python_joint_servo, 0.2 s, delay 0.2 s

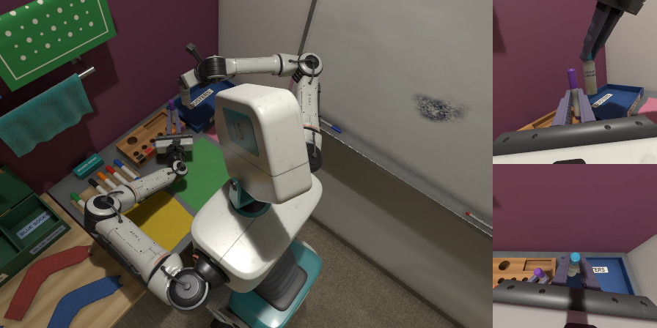R joints 118 56 -104 110 -112 73 -114, 596 -287 955, 70 -10 -71, -14 -99 0, 23. L joints 88 4 -117 93 -26 -54 -55, 572 -193 865, 75 -67 0, -67 -75 0, 17. Torso joints 202. Base. Camera -83 300 1799, 27 -46 -85, -78 -62 8
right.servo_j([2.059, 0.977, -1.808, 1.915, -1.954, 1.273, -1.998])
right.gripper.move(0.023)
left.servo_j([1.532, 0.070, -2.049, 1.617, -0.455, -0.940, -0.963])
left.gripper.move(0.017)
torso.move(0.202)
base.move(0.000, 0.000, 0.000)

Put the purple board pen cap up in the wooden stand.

right.servo_j([2.060, 0.978, -1.808, 1.916, -1.954, 1.273, -1.998])
right.gripper.move(0.000)
left.servo_j([1.507, 0.066, -2.056, 1.598, -0.483, -0.940, -0.952])
left.gripper.move(0.000)
